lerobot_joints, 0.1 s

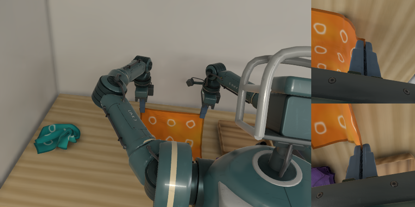R joints 95 -17 -103 22 -72 86 -50, 586 70 947, 1 7 -100, 100 -1 0, 2. L joints 106 38 -120 60 115 -79 106, 587 322 944, 0 -7 -100, 100 0 0, 2. Torso joints 360. Base. Camera -428 264 1675, 82 0 -57, 6 -99 8
{"right_j1.pos": 94.9, "right_j2.pos": -17.3, "right_j3.pos": -103.0, "right_j4.pos": 22.4, "right_j5.pos": -71.9, "right_j6.pos": 86.0, "right_j7.pos": -50.3, "right_grip.pos": 2, "left_j1.pos": 106.3, "left_j2.pos": 37.8, "left_j3.pos": -120.0, "left_j4.pos": 60.4, "left_j5.pos": 114.9, "left_j6.pos": -78.6, "left_j7.pos": 106.3, "left_grip.pos": 2, "t1.pos": 360.3, "forward.pos": 0.0, "left.pos": 0.0, "turn_left.pos": 0.0}

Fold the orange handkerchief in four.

{"right_j1.pos": 94.2, "right_j2.pos": -15.2, "right_j3.pos": -103.4, "right_j4.pos": 26.7, "right_j5.pos": -72.4, "right_j6.pos": 83.8, "right_j7.pos": -48.4, "right_grip.pos": 0, "left_j1.pos": 105.2, "left_j2.pos": 37.9, "left_j3.pos": -120.0, "left_j4.pos": 60.8, "left_j5.pos": 114.3, "left_j6.pos": -77.3, "left_j7.pos": 106.7, "left_grip.pos": 0, "t1.pos": 360.3, "forward.pos": 0.0, "left.pos": 0.0, "turn_left.pos": 0.0}
